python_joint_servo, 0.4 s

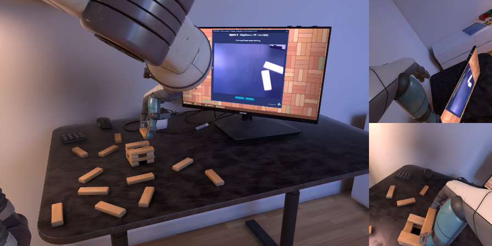R joints 63 47 -86 100 101 -50 -36, 486 -76 98, -32 5 -95, 18 98 0, 46, tips 21 13 153, 21 103 154, 9 56 79. L joints 81 13 -38 83 32 -106 36, 814 32 599, 0 0 -100, -100 0 0, 119, tips 21 14 152, 30 -130 154, 6 -130 154. Torso joints 566. Camera 142 -918 424, 47 82 -32, 86 -50 -1
right.servo_j([1.095, 0.820, -1.498, 1.750, 1.756, -0.876, -0.626])
right.gripper.move(0.046)
right.move_thumb(0.021, 0.013, 0.153)
right.move_index(0.021, 0.103, 0.154)
right.move_middle(0.009, 0.056, 0.079)
left.servo_j([1.413, 0.224, -0.663, 1.456, 0.561, -1.846, 0.636])
left.gripper.move(0.119)
left.move_thumb(0.021, 0.014, 0.152)
left.move_index(0.030, -0.130, 0.154)
left.move_middle(0.006, -0.130, 0.154)
torso.move(0.566)

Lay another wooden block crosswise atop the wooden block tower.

right.servo_j([1.079, 0.819, -1.494, 1.717, 1.789, -0.922, -0.716])
right.gripper.move(0.031)
right.move_thumb(0.022, 0.023, 0.153)
right.move_index(0.023, 0.094, 0.155)
right.move_middle(0.009, 0.055, 0.079)
left.servo_j([1.414, 0.224, -0.663, 1.457, 0.560, -1.847, 0.636])
left.move_thumb(0.021, 0.013, 0.152)
